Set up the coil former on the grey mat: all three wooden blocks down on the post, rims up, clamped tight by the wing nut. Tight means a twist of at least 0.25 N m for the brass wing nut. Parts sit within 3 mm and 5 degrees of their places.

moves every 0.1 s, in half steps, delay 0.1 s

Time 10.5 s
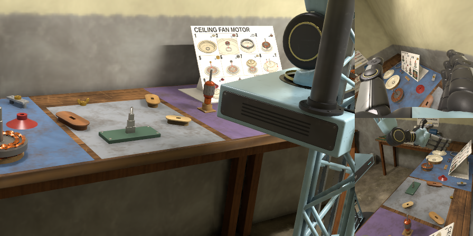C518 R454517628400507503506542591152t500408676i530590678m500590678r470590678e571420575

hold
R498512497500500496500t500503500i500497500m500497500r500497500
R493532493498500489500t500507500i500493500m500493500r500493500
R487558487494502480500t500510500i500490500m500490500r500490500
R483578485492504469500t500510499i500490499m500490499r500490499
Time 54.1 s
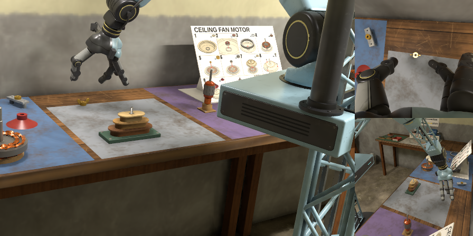C518 R436605658463590524577516561078t500447676i530619662m500549678r470623658e547464641

Rt500501500i500505496m500501500
Rm500502500
Rr500502498
Ri500504496
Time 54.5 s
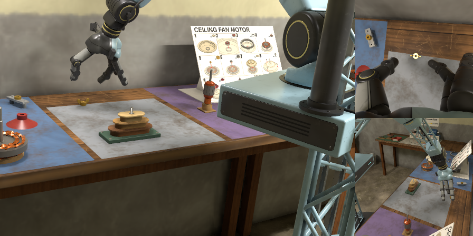C518 R436605658462589524578516561077t500448675i530622660m500548678r470623659e547464640

Rt500501500
Ri500502498m500499500r500502498
R498508504497500495500t500504500m500496500
R493516507494500487500t500505500m500495500
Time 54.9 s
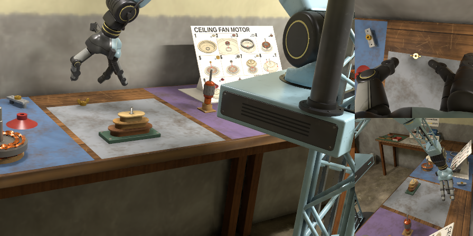C518 R436605658463590524578516561075t500449676i530622660m500547678r470622659e547465641

R484528512488500477500t500505500m500495500
R478538514481500467500t500505500m500495500
R478548514477500460500t500505500m500495500
R479556511475500457500t500505500m500495500
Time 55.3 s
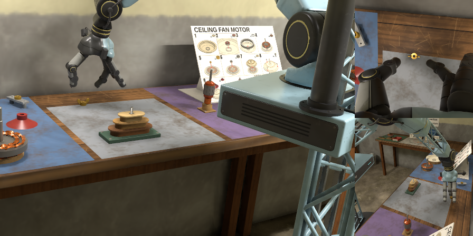C518 R433613661484598513580506559063t500455676i530622660m500541678r470622660e541481650

R484554505479500464500t500505500m500495500
R492550503488500477500t500505500m500495500
R499536503496500490500t500505500m500495500
R500524500t500505500m500495500
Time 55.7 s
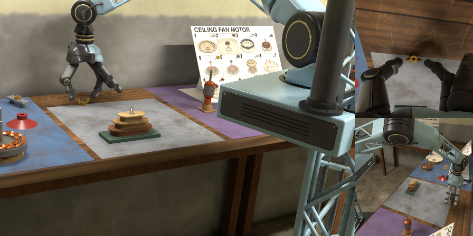C518 R432623661502600502581498559052t500460676i530622660m500536678r470622660e531497654

R500514500t500505500m500495500
R500506500t500505500m500495500
Rt500505500m500495500
Rt500500501m500499500
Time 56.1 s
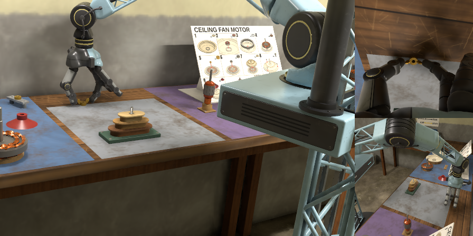C518 R432625661502600502581497559043t500465676i530622660m500531678r470622660e531498654

Rt500502499i500502498m500495498r500502498
Rt500504499i500498502m500492498r500498502
Ri500494505r500494505
Rt500506499i500493505r500493505
